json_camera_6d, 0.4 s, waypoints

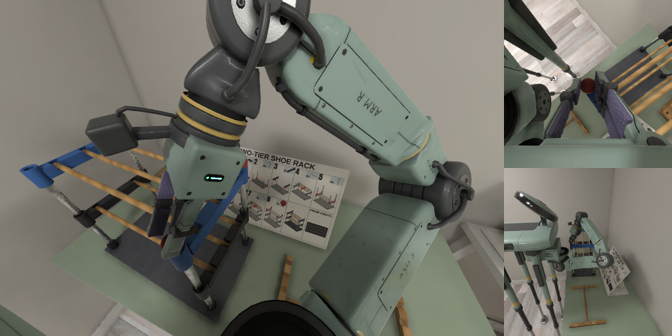R -106 85 219, -43 83 36, -50 -55 67, 23. Base. Camera 625, 0 -77 -64
{"arm": {"position": [-0.106, 0.085, 0.219], "rotation": [-0.751, -0.106, -0.652, -0.502, -0.550, 0.667], "gripper": 0.023}, "base": [0.000, 0.000, 0.000]}

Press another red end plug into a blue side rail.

{"arm": {"position": [-0.106, 0.098, 0.229], "rotation": [-0.751, -0.105, -0.652, -0.502, -0.551, 0.667], "gripper": 0.001}, "base": [0.000, 0.000, 0.000]}
